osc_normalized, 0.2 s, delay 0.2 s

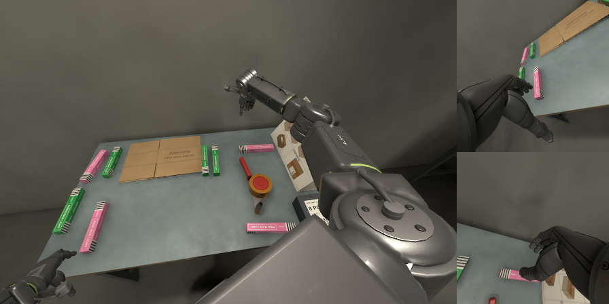R 662 -461 284, 0 13 -99, 66 -75 -10, 40, tips 13 13 105, 18 66 105, 4 65 105, -10 66 102, -23 67 92. L 399 284 193, 0 0 -100, -100 0 0, 81, tips 13 10 103, 18 -89 104, 3 -90 105, -11 -90 102, -24 -88 86. Base. Head -32 48. Camera 122 -43 751, 56 -35 -75, -53 -85 0

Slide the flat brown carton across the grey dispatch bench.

[-0.077, 0.573, -0.099, -0.015, -0.039, 0.338, 0.02, 0.000, 0.000, 0.000, 0.000, 0.000, 0.000, 0.000, 0.000, 0.000, 0.000, 0.000, 0.000, 0.000, 0.000, 0.000, -0.002, 0.004, -0.001, 0.000, 0.000, 0.000, -1.00, 0.000, 0.000, 0.000, 0.000, 0.000, 0.000, 0.000, 0.000, 0.000, 0.000, 0.000, 0.000, 0.000, 0.000, 0.000, 0.000, 0.000, 0.000, 0.000, 0.000]
